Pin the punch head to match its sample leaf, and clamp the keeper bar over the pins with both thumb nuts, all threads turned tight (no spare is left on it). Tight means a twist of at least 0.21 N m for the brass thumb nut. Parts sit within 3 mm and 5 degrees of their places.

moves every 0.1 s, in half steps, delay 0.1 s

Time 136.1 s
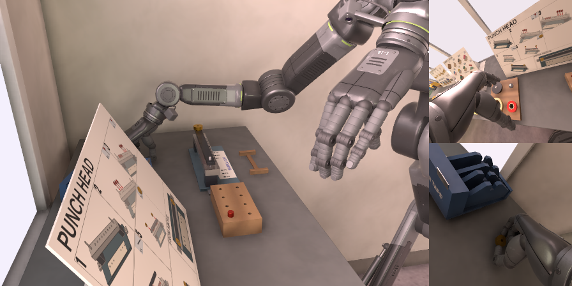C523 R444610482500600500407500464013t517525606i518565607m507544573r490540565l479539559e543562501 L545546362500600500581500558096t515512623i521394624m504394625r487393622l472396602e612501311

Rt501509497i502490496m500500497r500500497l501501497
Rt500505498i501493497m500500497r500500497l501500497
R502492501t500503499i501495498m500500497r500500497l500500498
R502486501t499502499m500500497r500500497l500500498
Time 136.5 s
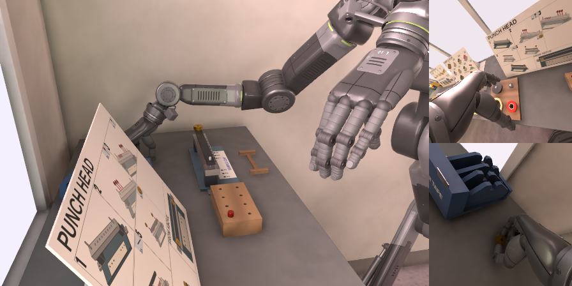C523 R444610482500600500407500464012t518527606i518565608m507544569r490540561l479539555e543562501 L545546362500600500581500558096t515512623i521394624m504394625r487393622l472396602e612501311

R502466501i501494498m500500497l500501498
R504444499m500500497r500501498
R507412496500498500500e496490513
R517392490500496500500m500501498l500501499
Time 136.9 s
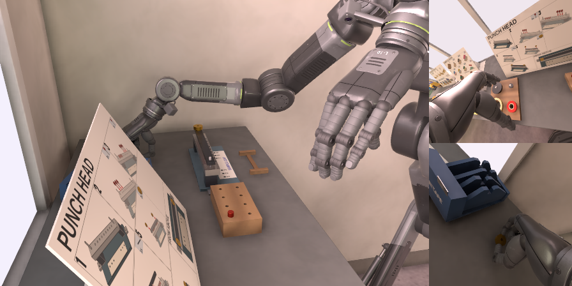C523 R444604482500600500407500464012t518527607i517565608m507544565r490541558l479540553e543561503 L545546362500600500581500558096t515512623i521394624m504394625r487393622l472396602e612501311

R540388476500488500500r499501499
R568402459500478500500t499503498i501493497
R598436441498468499500t499504498i501492497r500501499l500501499
R616464432499464498500t499505498i501491496r500501499
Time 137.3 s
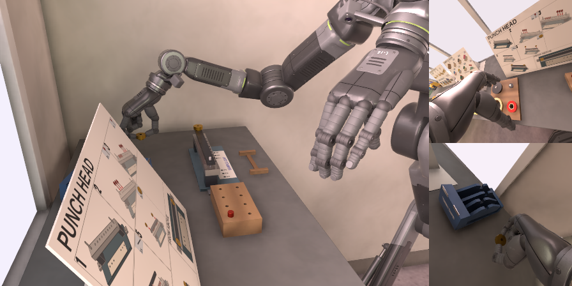C523 R453585477499600500410500456012t517527606i517565608m507545563r490542557l478541552e546561508 L545546362500600500581500558096t515512623i521394624m504394625r487393622l472396602e612501311

R626488424501460498500t500506497i502490495
R629496421501460498500t500507497i502489495r500501499
R627500423501460498500
R621500427499462498500m500500499e551522504
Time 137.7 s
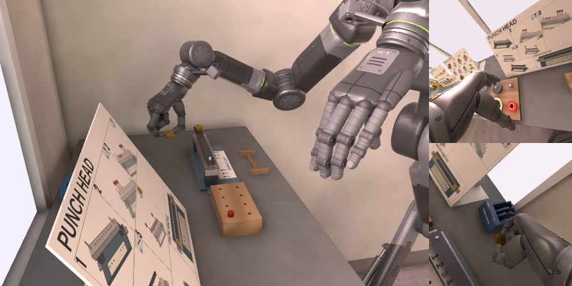C523 R475582463499600501424500435012t518527607i517565608m507545563r490543556l478542551e557566512 L545546362500600500581500558096t515512623i521394624m504394625r487393622l472396602e612501311

R606502437499466498500
R586508448499472498500
R558522465499480498500
R535532479498488499500
